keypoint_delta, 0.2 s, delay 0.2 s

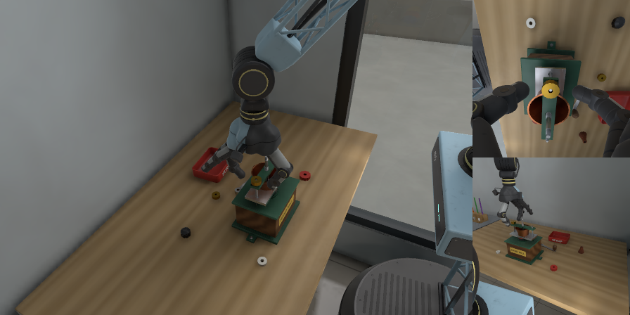R 14 574 617, 0 100 0, -88 0 48, 60, tips 0 -43 168, 30 124 157, 0 41 170, -30 124 157. Camera 767, -4 63 77, 100 6 0

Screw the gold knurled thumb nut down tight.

R500502500488499506511499494t500505492i500500501m500492490r500500501
